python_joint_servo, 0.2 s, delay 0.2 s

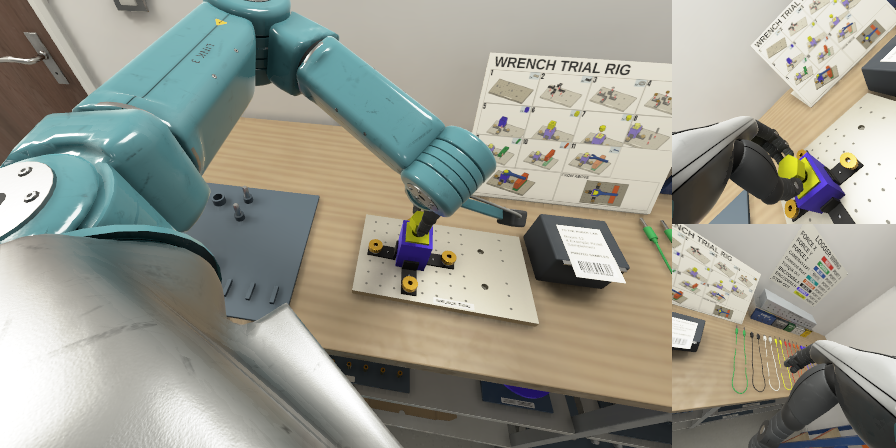R joints 145 50 -124 100 94 -64 46, 537 -279 344, 1 1 -100, 100 0 1, 96, tips 15 -12 123, 21 106 124, 4 106 125. L joints 105 45 -110 130 54 -98 125, 438 226 128, 3 2 -100, -78 -62 -4, 29, tips 15 -24 124, 24 -68 126, 6 -68 125. Torso joints 346. Base. Head 50 50. Camera 105 59 518, 42 49 -76, 76 -65 0
right.servo_j([2.523, 0.879, -2.159, 1.738, 1.639, -1.125, 0.811])
right.gripper.move(0.096)
right.move_thumb(0.015, -0.012, 0.123)
right.move_index(0.021, 0.106, 0.124)
right.move_middle(0.004, 0.106, 0.125)
left.servo_j([1.825, 0.778, -1.924, 2.264, 0.939, -1.705, 2.185])
left.gripper.move(0.029)
left.move_thumb(0.015, -0.024, 0.124)
left.move_index(0.024, -0.068, 0.126)
left.move_middle(0.006, -0.068, 0.125)
torso.move(0.346)
base.move(0.000, 0.000, 0.000)
head.move(0.868, 0.867)

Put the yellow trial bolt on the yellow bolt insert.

right.servo_j([2.522, 0.877, -2.159, 1.737, 1.639, -1.125, 0.811])
left.servo_j([1.808, 0.782, -1.929, 2.257, 0.926, -1.692, 2.189])
left.gripper.move(0.013)
left.move_thumb(0.016, -0.042, 0.120)
left.move_index(0.023, -0.059, 0.123)
left.move_middle(0.005, -0.060, 0.122)
head.move(0.866, 0.866)
